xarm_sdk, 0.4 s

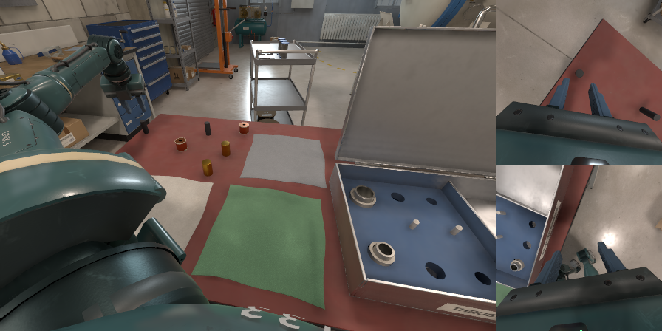R 359 -257 170, 17 -6 -98, -35 -94 -1, 68. L 312 802 112, 18 30 -94, 84 -54 -1, 38. Base. Head 43 40. Camera 92 58 415, 56 52 -64, 68 -73 0
right.set_servo_cartesian([358.5, -257.3, 169.6, -179.6, -10.3, -20.7])
right.set_gripper_position(525)
left.set_servo_cartesian([311.9, 802.4, 112.0, -179.2, -20.4, 57.0])
left.set_gripper_position(290)
base.move(0.0, 0.0, 0.0)
head.move(43.1, 40.0)

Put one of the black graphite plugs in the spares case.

right.set_servo_cartesian([358.2, -257.4, 169.6, -179.6, -10.3, -20.7])
left.set_servo_cartesian([314.7, 805.4, 101.7, -179.0, -20.8, 57.3])
left.set_gripper_position(259)
base.move(-0.1, 0.1, 0.0)
head.move(43.0, 40.0)
